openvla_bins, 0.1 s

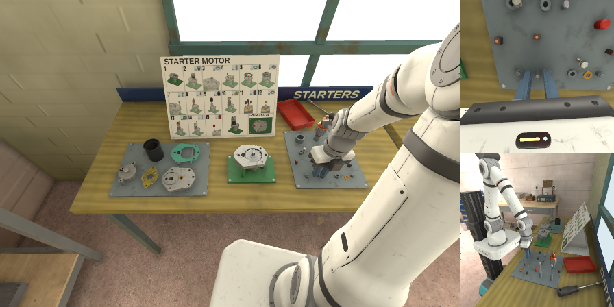R 300 65 683, 0 61 79, 99 -10 7, 21. Camera 605, 0 -62 -79

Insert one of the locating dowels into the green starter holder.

128 128 128 128 128 128 49
